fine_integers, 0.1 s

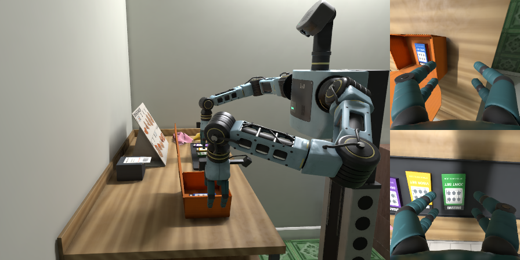R 435 -457 66, 0 0 -100, -7 100 0, 66, tips 19 -41 131, 19 41 131, -19 41 131, -19 -41 131. L 465 296 130, 1 -38 -93, -3 93 -38, 67, tips 19 41 131, 19 -42 131, -19 -42 131, -19 42 131. Base. Camera 547 1083 490, -3 -98 -22, -100 3 -1
43511,-45727,6620,1078,-31359,61,6627,1862,-4116,13058,1857,4132,13074,-1857,4127,13094,-1857,-4106,13106,46478,29616,13003,-482,30747,-5992,6687,1854,4149,13108,1857,-4159,13129,-1857,-4163,13131,-1857,4165,13095,0,0,0

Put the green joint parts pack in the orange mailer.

43502,-45849,5652,1080,-31362,59,6663,1862,-4125,13056,1857,4133,13071,-1857,4174,13092,-1857,-4190,13112,46474,29603,13007,-479,30735,-6012,6734,1854,4172,13107,1857,-4197,13129,-1857,-4210,13151,-1857,4238,13117,-9,24,3
